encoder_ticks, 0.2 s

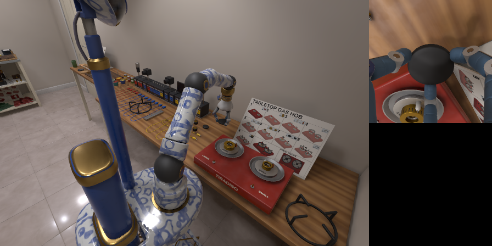R joints -30 39 -16 73 11 68 64, 581 197 133, 2 1 -100, 64 -77 0, 54, tips 0 -34 146, 31 18 146, -30 17 146. Torso joints 528. Base. Camera -172 -395 731, 50 66 -56, 80 -60 1
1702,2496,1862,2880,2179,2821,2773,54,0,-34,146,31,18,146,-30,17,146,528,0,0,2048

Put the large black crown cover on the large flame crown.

1720,2392,1848,3025,2161,2786,2726,39,0,-23,143,14,8,141,-14,8,140,528,0,0,2048
